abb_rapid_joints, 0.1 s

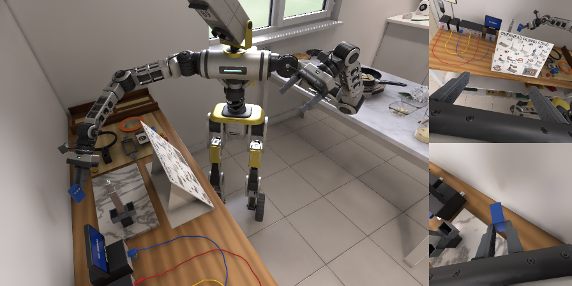R joints 73 67 -91 64 -87 29 -1, 591 -535 168, 68 -4 -73, -6 -100 0, 19. L joints 23 62 26 131 -66 92 -2, 326 237 446, 40 -70 -59, -84 -54 8, 110. Torso joints 475. Base. Camera 1063 149 849, -75 -20 -64, -21 98 -5
T_ROB_R: MoveAbsJ [73.0,67.3,-90.9,63.6,-87.4,29.4,-1.2], vmax, fine, tool0;
T_ROB_R: g_MoveTo 18.9;
T_ROB_L: MoveAbsJ [22.9,61.7,25.7,131.1,-66.2,91.8,-2.1], vmax, fine, tool0;
T_ROB_L: g_MoveTo 110.0;
Set_torso [474.6];
Set_base [0.0,0.0,0.0];

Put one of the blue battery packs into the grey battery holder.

T_ROB_R: MoveAbsJ [71.9,65.1,-86.3,61.2,-77.2,33.2,-19.1], vmax, fine, tool0;
T_ROB_R: g_MoveTo 0.1;
T_ROB_L: MoveAbsJ [22.9,61.7,25.8,131.1,-66.2,91.8,-2.1], vmax, fine, tool0;
